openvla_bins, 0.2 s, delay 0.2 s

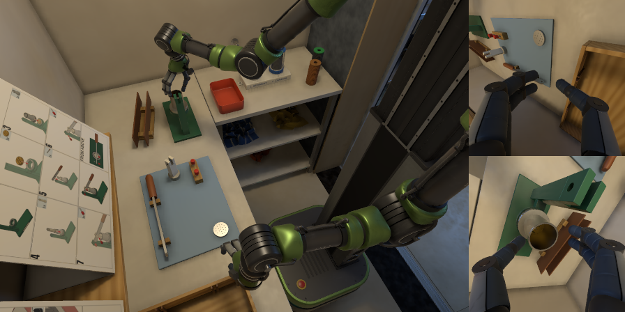R -248 -279 1210, -22 79 58, -59 36 -72, 68, tips 0 -43 146, 12 42 146, -12 42 147. L -12 283 783, -36 12 93, 23 97 -4, 28, tips 0 23 145, 12 -22 147, -12 -22 147. Base. Camera 993, -2 -60 -80

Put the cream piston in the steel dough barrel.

123 127 98 135 108 103 138 128 128 128 128 128 128 128 128 128 128 128 128 128 128 128 58 128 128 128 128 128 128 128 128 128 128 128 128
